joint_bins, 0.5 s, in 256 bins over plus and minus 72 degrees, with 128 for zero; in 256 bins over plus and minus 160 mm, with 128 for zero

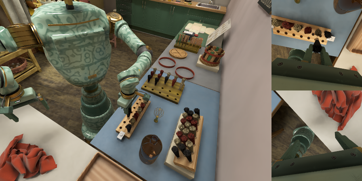R joints 118 83 -120 135 -123 100 -159, 312 -342 206, 1 0 -100, 0 -100 0, 110. L joints 77 11 -71 74 112 -124 128, 520 49 180, 0 1 -100, 44 -90 -1, 24. Torso joints 413. Base. Camera 827 -158 710, -54 44 -72, 57 82 6

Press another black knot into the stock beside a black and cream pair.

128 128 128 128 128 128 128 255 120 121 128 115 111 140 115 0 128 128 128 128
